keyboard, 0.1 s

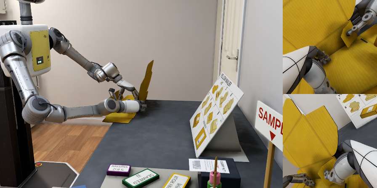R -26 461 1519, 18 26 95, 98 0 -19, 23, tips 16 34 132, 24 72 134, 6 75 134, -11 74 132. L -83 497 1656, 2 100 0, -99 2 17, 94, tips 10 4 134, 25 -106 136, 6 -105 135, -11 -107 131. Base. Camera 1275, 0 26 97, 100 1 0

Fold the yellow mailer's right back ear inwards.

R> f1 w1 x12 thumb 0 2 -1 index 0 -1 -1 middle 0 -1 0 L> x1
